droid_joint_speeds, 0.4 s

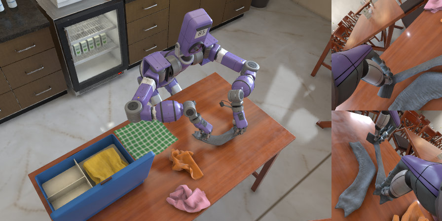R joints 120 64 -78 122 73 -64 30, 516 -168 97, 0 0 -100, 86 51 0, 0, tips 14 37 125, 20 50 126, 4 49 125, -13 47 121. L joints 121 25 -80 97 55 -77 55, 611 -5 97, 3 1 -100, -96 29 -3, 0, tips 15 -38 126, 22 -51 126, 5 -51 126, -13 -47 122. Torso joints 260. Base. Camera 1143 -976 1486, -50 41 -77, 61 80 3

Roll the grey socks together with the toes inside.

[-0.09, -0.02, -0.04, 0.01, -0.10, 0.03, 0.04, 1.00, 0.000, 0.000, 0.000, 0.000, 0.000, 0.000, 0.000, 0.000, 0.000, 0.000, 0.000, 0.000, -0.03, -0.05, -0.11, 0.04, -0.17, -0.09, 0.06, 1.00, 0.000, 0.000, 0.000, 0.000, 0.000, 0.000, 0.000, 0.000, 0.000, 0.000, 0.000, 0.000, 0.000, 0.000, 0.000, 0.000]
